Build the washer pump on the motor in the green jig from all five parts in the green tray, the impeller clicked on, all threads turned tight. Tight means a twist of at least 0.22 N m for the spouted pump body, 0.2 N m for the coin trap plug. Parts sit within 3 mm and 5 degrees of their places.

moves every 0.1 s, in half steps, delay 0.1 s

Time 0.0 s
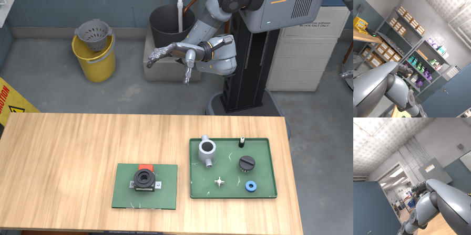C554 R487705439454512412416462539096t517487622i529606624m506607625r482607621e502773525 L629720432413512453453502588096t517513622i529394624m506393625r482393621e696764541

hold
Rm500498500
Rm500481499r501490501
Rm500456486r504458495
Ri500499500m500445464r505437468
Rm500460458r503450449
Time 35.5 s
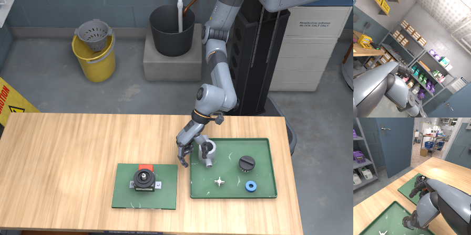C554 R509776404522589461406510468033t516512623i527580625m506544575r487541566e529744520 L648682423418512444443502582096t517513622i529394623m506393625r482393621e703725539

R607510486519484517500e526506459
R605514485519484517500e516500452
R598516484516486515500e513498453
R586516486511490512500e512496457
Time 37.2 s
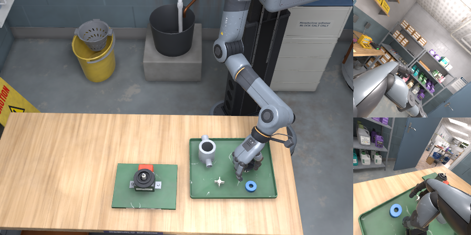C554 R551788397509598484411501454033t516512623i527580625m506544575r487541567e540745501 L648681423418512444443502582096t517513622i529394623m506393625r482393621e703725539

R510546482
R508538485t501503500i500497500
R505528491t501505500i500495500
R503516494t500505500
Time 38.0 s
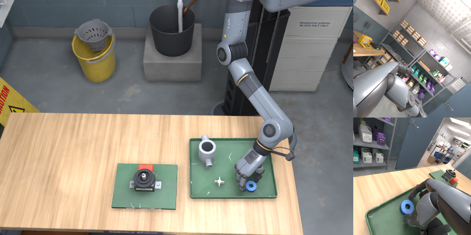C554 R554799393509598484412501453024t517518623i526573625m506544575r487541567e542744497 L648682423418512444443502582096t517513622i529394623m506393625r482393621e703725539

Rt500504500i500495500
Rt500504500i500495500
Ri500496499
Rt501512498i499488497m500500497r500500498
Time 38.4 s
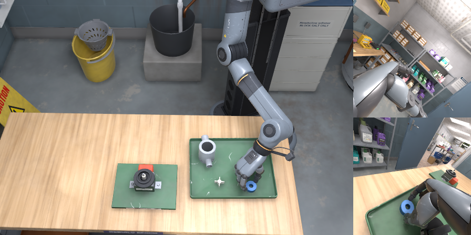C554 R554799393509598484412501453019t517521624i525569625m506544575r487541567e542744497 L648682423418512444443502582096t517513622i529394623m506393625r482393621e703725539

R499498501t502521495i498480493r500500497
R494488500t502523494i498479492m500500497
R487476499t503524494i498477492m500500497r500500497
R466462502500502500500t505524494m500500497r500500497
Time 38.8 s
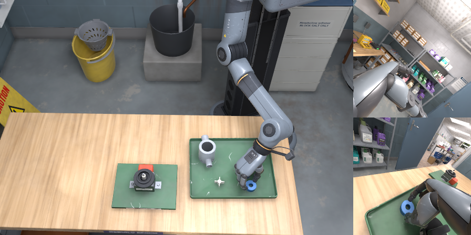C554 R553797393509598484412501453016t514522623i525567624m506544572r487541564e542744498 L648682423418512444443502582096t517513622i529394623m506393625r482393621e703725539

R444452503500504500500m500500497r500500497
R422452503500508500500t506522494i498480493m500500497r500500497e461496508
R408456503500512500500t506517496i499484495m500500497
R400458504500514500500t505512498i499489497r500501498
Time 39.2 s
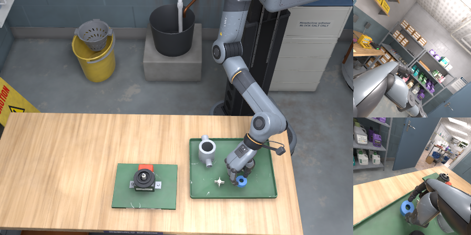C554 R539788393508598484410500457016t515523623i525566625m506544568r487541560e534743500 L648682423418512444443502582096t517513622i529394623m506393625r482393621e703725539

R397462504500516500500t504506499i500494499r500501500
R398466502500516500500t499500501i500500501m500500502r500500501
R397470504500516503500t498501500i500499500r500500502
R417476503500512503500t498499502i500501502m500500508r500499507e470490497
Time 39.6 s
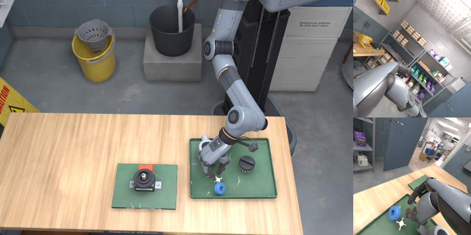C554 R517780394507598483405501468003t518531622i524558623m506544567r487541560e528742500 L648682423418512444443502582096t517513622i529394623m506393625r482393621e703725539

R459488501500506500500t499501501i500501502m500500507r500499507e481494497
Rt500502501i500500502
R503500500t500505500i500496500
Rt500505500i500494500
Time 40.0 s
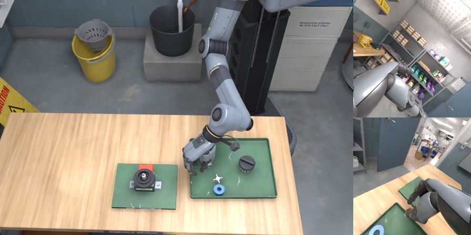C554 R508777395506598483404501472002t517532623i524558625m506544574r487540567e525741500 L647682423418512444443502582096t517513622i529394623m506393625r482393621e703725538

R500500500t500505500i500494500
Rt500504500i500495500
R506500503t500504500
R517500505499502499500i500496499
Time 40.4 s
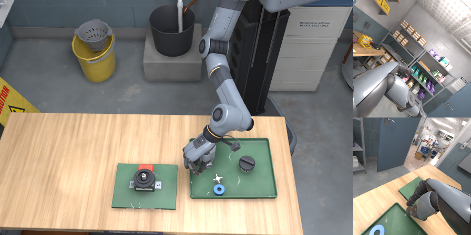C554 R509777394506598482404500472000t517538624i524552625m506544575r487540567e526741500 L648682423418512444443502582096t517513622i529394623m506393625r482393621e703725538

R530506508494508497500t501510496i499488495m500500498r500500498
R540516512488514495500t502517493i499481491m500500497r500500497
R546524515484516494500t501510496i499489495r500500498
R545528513484518494500t501492500i501510501m500500501r500500501
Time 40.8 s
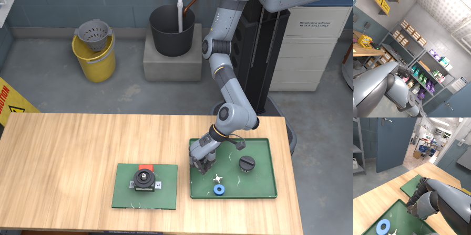C554 R516780396507597476402502479000t515541623i524548624m506544572r487540565e531744503 L648682423418512444443502582096t517513622i529394623m506393625r482393621e703725538

R539526511486516495500t501474501i502526502m500500503r500500502
R532524507490512496500t501471501i503528501r500500502
R523520504494508497500t500479500i502523500
R517514499t500492500i501510499
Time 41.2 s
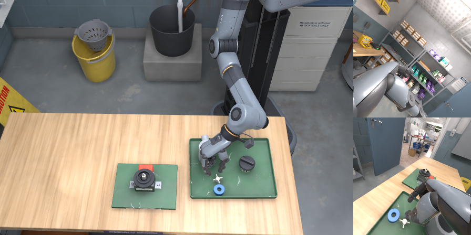C554 R524785398507594466401503489026t516517624i526574626m506544575r487540566e537745506 L648682423418512444443502582096t517513622i529394623m506393625r482393621e703725538

R507508498
hold
hold
R500500500
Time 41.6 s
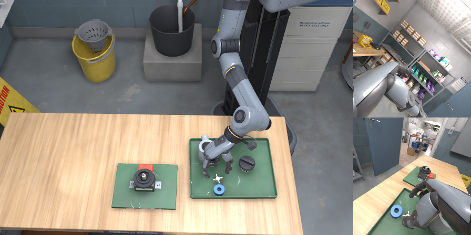C554 R525787398507594466401504490033t516512624i527580625m506544575r487540567e537745506 L648682423418512444443502582096t517513622i529394623m506393625r482393621e703725538

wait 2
R501508496
R502518489
R503532481
R504544474e502496474
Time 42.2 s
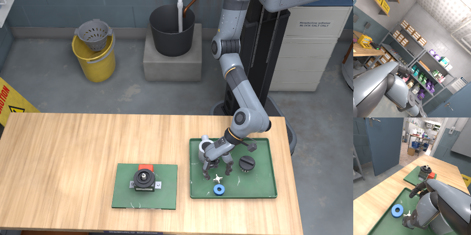C554 R526788397507594466401504490033t516512624i527580625m506544575r487540567e537745505 L648681423418512444443502582096t517513622i529394623m506393625r482393621e703725538

R504542474e500494473
R503536479t501504500i500497500
R505524486t501506500i500495500
R504514493
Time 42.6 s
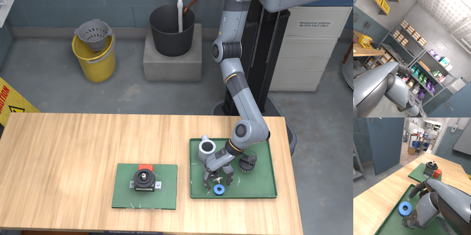C554 R526797391507594466401503490032t516513624i527579625m506544575r487540567e538744499 L648682423418512444443502582096t517513622i529394623m506393625r482393621e703725538

R501506496t500505500i500495500
Rt500504500i500495500
Rt500504500i500495500
Rt500505500i500495500
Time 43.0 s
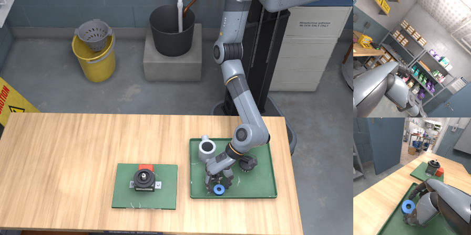C554 R527799390507594466401503489023t517519624i526573625m506544575r487540567e539744498 L648682423418512444443502582096t517513622i529394623m506393625r482393621e703725538

Rt500504499i500496499
Rt501513497i499488497m500500498r500500498
Rt502521494i498480493m500500497r500500497
Rt503523494i498478493m500500497r500500497
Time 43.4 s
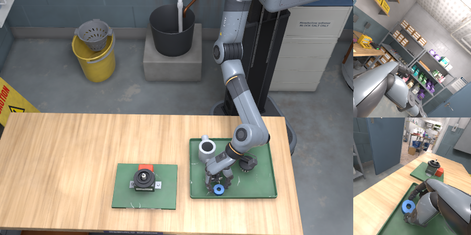C554 R527799390507594466401503489018t516522623i526570625m506544574r487540566e539744498 L648682423418512444443502582096t517513622i529394623m506393625r482393621e703725538

R500498500t504523494i498477493m500500497r500500497
R499486501m500500497r500500497
R493472502m500500497r500500497
R479452503m500500497r500500497
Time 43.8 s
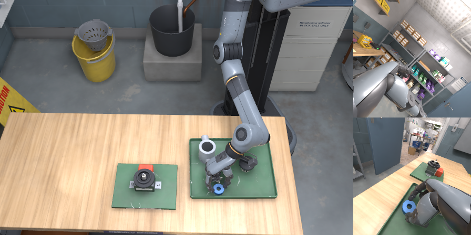C554 R526797390507594466401503490017t514523623i526569625m506544570r487540562e538744498 L648682423418512444443502582096t517513622i529394623m506393625r482393621e703725538

R463434502
R439428505t506523494m500500497r500501497
R420434506
R407444508t507523494i498477492m500500497e454490507
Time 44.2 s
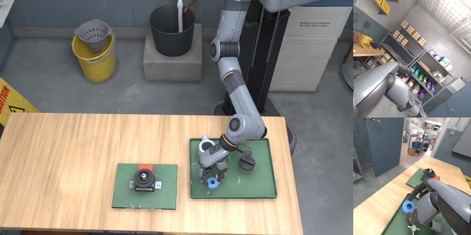C554 R516784391507594466401503489017t514524623i526569625m506544566r487541558e533743500 L648682423418512444443502582096t517513622i529394623m506393625r482393621e703725539

R401452508m500501498r500501499e449488505
R396460508e452486505
R396466508e456486504
R394476510e456484504
